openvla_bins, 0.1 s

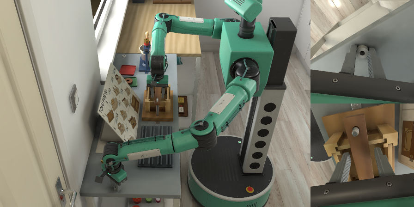R 13 -43 1802, 1 77 64, -100 -1 3, 44. L -172 364 1475, 1 78 63, -73 -43 54, 21. Base. Camera 1219, -1 -78 -63

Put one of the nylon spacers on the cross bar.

128 127 127 128 128 128 102 128 126 127 128 128 128 31 128 128 128
